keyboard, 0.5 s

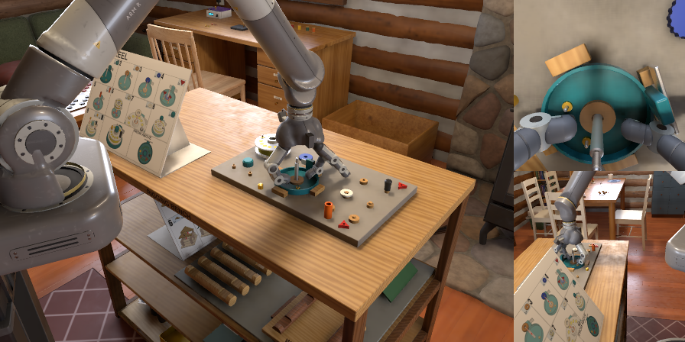R 90 596 949, 0 100 0, 94 0 35, 43, tips 0 -34 158, 30 120 162, 0 32 160, -30 119 162. Base. Camera 629, -1 51 86, 100 2 0

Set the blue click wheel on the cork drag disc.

> d4 r44 w16 q1 z4 thumb 0 -1 0 index 0 2 -2 middle 0 2 0 ring 0 2 -1
